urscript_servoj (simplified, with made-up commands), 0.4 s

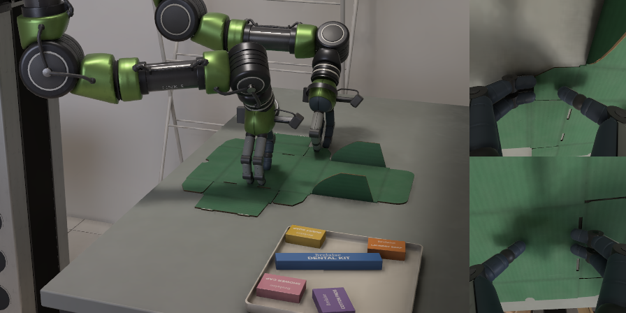R joints -16 -3 98 37 -79 108, 444 -48 13, 5 0 -100, -8 -100 0, 62, tips 0 -40 138, 12 39 140, -12 39 139. L joints 2 13 77 47 -94 85, 533 137 6, -1 -12 -99, -7 -99 12, 28, tips 0 22 130, 12 -23 132, -12 -23 132. Torso joints 718. Base. Camera 702 -1410 558, -21 91 -35, 97 23 2
right: servoj([-0.2859, -0.0500, 1.7085, 0.6436, -1.3762, 1.8815])
right: rq_move(130)
right: set_thumb([0.000, -0.040, 0.138])
right: set_index([0.012, 0.039, 0.140])
right: set_middle([-0.012, 0.039, 0.139])
left: servoj([0.0264, 0.2201, 1.3366, 0.8149, -1.6333, 1.4910])
left: rq_move(199)
left: set_thumb([0.000, 0.022, 0.130])
left: set_index([0.012, -0.023, 0.132])
left: set_middle([-0.012, -0.023, 0.132])
set_torso([0.718])
set_base([0.000, 0.000, 0.0000])

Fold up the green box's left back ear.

right: servoj([-0.2821, -0.0524, 1.6841, 0.6501, -1.3548, 1.8603])
right: rq_move(127)
right: set_thumb([0.000, -0.041, 0.139])
right: set_middle([-0.012, 0.039, 0.142])
left: servoj([0.0083, 0.2150, 1.4076, 0.8219, -1.6663, 1.5513])
left: rq_move(229)
left: set_index([0.012, -0.017, 0.129])
left: set_middle([-0.012, -0.016, 0.129])
set_base([0.000, 0.000, -0.0003])
